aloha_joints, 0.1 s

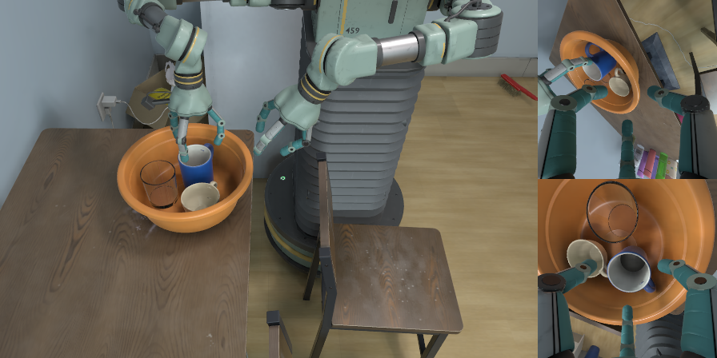R joints 113 80 -111 119 -124 100 20, 407 -434 885, 17 -3 -99, -96 21 -17, 96, tips 0 -56 147, 48 28 147, -48 28 147. L joints 102 -9 -96 69 -85 67 143, 480 -260 956, -2 -51 -86, 4 86 -52, 64, tips 0 40 146, 35 -20 147, -35 -20 146. Torso joints 268. Camera 1195 -262 1603, -69 0 -73, 0 100 1
[1.786, -0.161, -1.672, 1.196, -1.485, 1.176, 2.495, 0.45, 0.000, 0.040, 0.146, 0.035, -0.020, 0.147, -0.035, -0.020, 0.146, 1.978, 1.401, -1.938, 2.077, -2.167, 1.751, 0.344, 0.67, 0.000, -0.056, 0.147, 0.048, 0.028, 0.147, -0.048, 0.028, 0.147, 0.268]

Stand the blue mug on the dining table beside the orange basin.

[1.786, -0.161, -1.672, 1.195, -1.485, 1.176, 2.495, 0.45, 0.000, 0.040, 0.146, 0.036, -0.020, 0.146, -0.035, -0.020, 0.146, 1.968, 1.401, -1.942, 2.077, -2.168, 1.737, 0.351, 0.67, 0.000, -0.056, 0.147, 0.048, 0.028, 0.147, -0.049, 0.028, 0.147, 0.268]
